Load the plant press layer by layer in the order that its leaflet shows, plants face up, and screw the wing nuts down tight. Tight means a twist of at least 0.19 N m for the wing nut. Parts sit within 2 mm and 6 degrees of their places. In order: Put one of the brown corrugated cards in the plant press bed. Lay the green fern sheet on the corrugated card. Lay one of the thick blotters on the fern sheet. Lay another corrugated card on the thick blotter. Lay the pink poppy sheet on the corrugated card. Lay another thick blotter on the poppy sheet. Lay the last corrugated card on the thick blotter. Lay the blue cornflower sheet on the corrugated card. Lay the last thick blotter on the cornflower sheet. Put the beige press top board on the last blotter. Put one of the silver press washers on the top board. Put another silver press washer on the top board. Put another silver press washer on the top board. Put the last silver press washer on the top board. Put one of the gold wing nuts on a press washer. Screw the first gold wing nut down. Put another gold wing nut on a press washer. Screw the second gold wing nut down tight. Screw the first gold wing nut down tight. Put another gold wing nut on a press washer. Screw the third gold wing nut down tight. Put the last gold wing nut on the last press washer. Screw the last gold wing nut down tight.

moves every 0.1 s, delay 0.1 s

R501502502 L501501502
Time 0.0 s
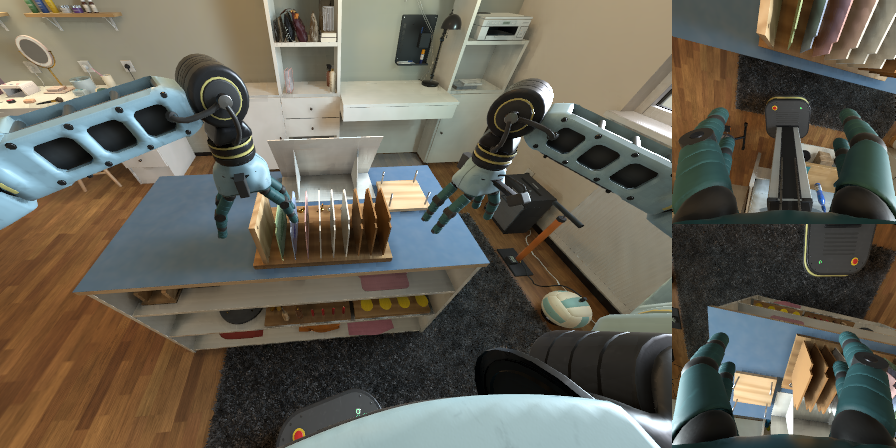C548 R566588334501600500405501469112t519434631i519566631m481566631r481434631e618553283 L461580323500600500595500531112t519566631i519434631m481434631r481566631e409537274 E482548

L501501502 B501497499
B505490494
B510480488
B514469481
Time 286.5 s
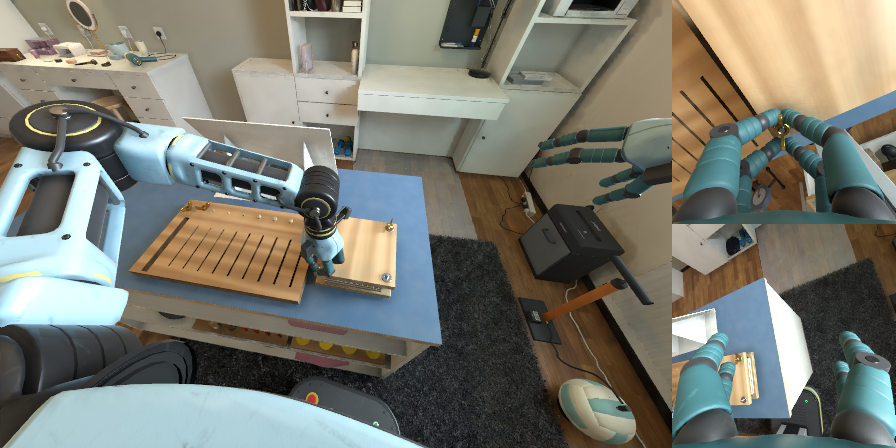C551 R603561328488582557588535467112t519434631i519566631m481566631r481434631e624547228 L491617314500600500571500430000t519503629i519490629m481493630r481506631e418543312 E517550

hold
hold
hold
hold
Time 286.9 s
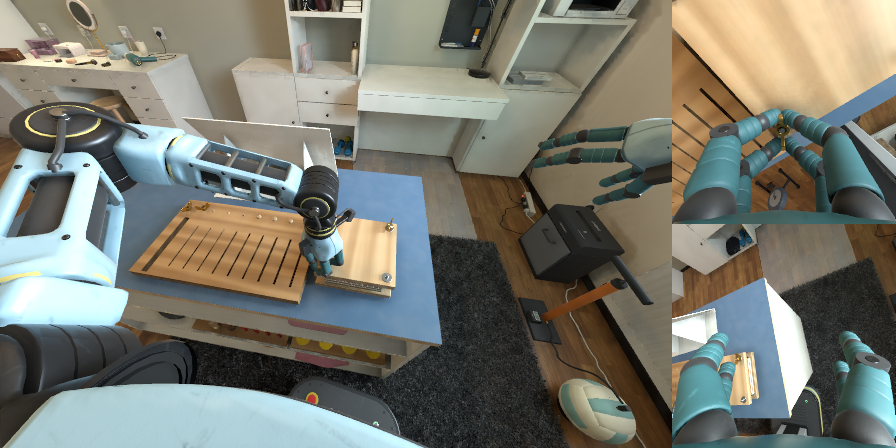C551 R603561328488582557588535467112t519434631i519566631m481566631r481434631e624547228 L491617314500600500568500427000t518503629i519490629m481493630r481506631e418543312 E517550

L501499500501513500500
L501499500501523500500
L502499500501524500500
hold
hold
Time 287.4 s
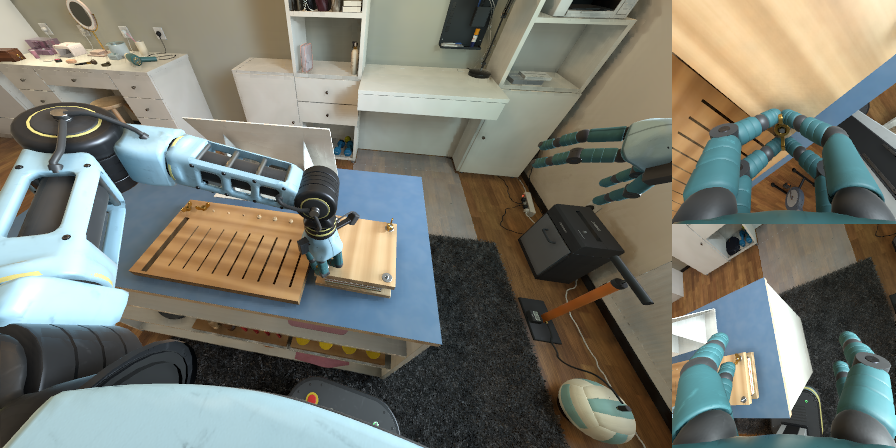C551 R603561328488582557588535467112t519434631i519566631m481566631r481434631e624547228 L491617314499600500551500414000t518503629i519490629m481493630r481506631e418543312 E517550

hold
hold
L501500499500513499500
L501500499500524499500
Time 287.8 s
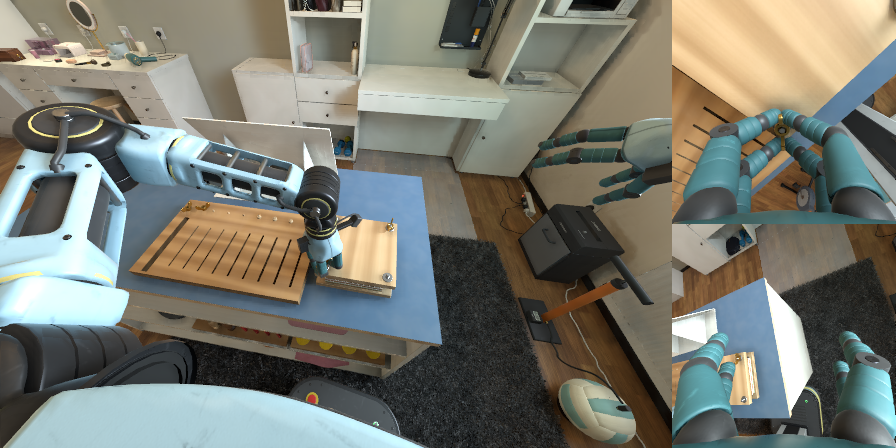C551 R603561328488582557588535467112t519434631i519566631m481566631r481434631e624547228 L491617314499600500548500412000t518503629i519490629m481493630r481506631e418543312 E517550

L501499500500524500500
L501499500500515500500
hold
hold
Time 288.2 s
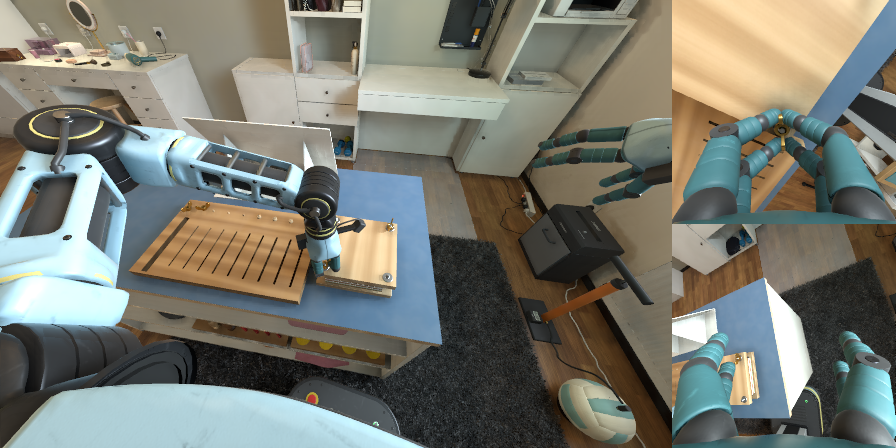C551 R603561328488582557588535467112t519434631i519566631m481566631r481434631e624547228 L491617314499600500529500404000t518503629i519490629m481493630r481506631e418544312 E517550

hold
hold
Lt500478486i500538469m500540464r500460462
L501499500500507499500e501495499
L501499500500519499500
